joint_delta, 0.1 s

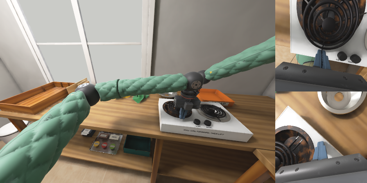R joints -7 134 -16 121 -47 31 -23, 617 -533 85, 30 17 -94, 50 -87 0, 0. L joints 91 -11 -81 100 93 -98 -94, 453 -380 103, -1 0 -100, -43 -90 0, 2. Torso joints 454. Base. Camera 147 -32 462, 85 -25 -46, -28 -96 0

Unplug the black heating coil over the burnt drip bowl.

R513507499501506509499500 L543529504525525516500498 T499 B500500500
